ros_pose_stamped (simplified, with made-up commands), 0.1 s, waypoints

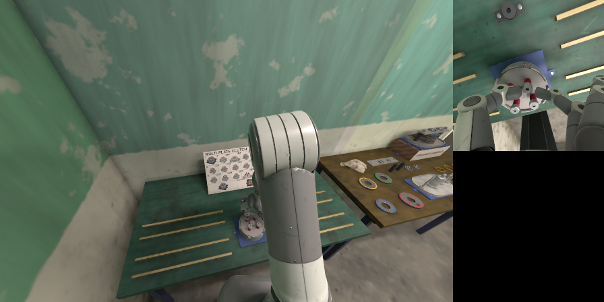R 450 16 99, 0 0 -100, -14 -99 0, 22, tips 0 -24 158, 30 122 159, 0 21 161, -30 120 161. Base. Camera 26 159 864, 78 2 -63, 3 -100 0
pose: {position: {x: 0.4503, y: 0.0160, z: 0.0986}, orientation: {x: 0.998, y: -0.068, z: -0.001, w: 0.001}}
gripper: {position: 0.0220}
thumb: {thumb_x: 0.0000, thumb_y: -0.0240, thumb_z: 0.1584}
index: {index_x: 0.0303, index_y: 0.1222, index_z: 0.1593}
middle: {middle_x: 0.0000, middle_y: 0.0213, middle_z: 0.1607}
ring: {ring_x: -0.0303, ring_y: 0.1200, ring_z: 0.1606}
base: {forward: 0.0000, left: 0.0000, turn_left: 0.000}

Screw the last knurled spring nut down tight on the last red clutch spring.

pose: {position: {x: 0.4515, y: 0.0164, z: 0.0989}, orientation: {x: 0.969, y: 0.246, z: 0.000, w: 0.000}}
gripper: {position: 0.0228}
thumb: {thumb_x: 0.0000, thumb_y: -0.0246, thumb_z: 0.1584}
index: {index_x: 0.0303, index_y: 0.1252, index_z: 0.1562}
middle: {middle_x: 0.0000, middle_y: 0.0207, middle_z: 0.1607}
ring: {ring_x: -0.0303, ring_y: 0.1242, ring_z: 0.1577}
